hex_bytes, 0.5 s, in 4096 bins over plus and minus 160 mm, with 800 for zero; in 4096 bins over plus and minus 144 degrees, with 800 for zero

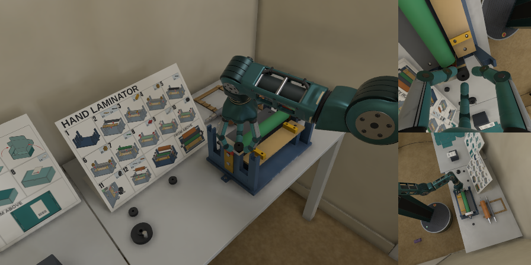R 71 538 554, -2 99 -14, -18 -14 -97, 34, tips 0 -26 152, 22 12 152, -22 12 152. Base. Camera 695, -5 66 75, 100 7 0

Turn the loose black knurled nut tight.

7F57E07F6802854586C64800800800800800800800800800800800800
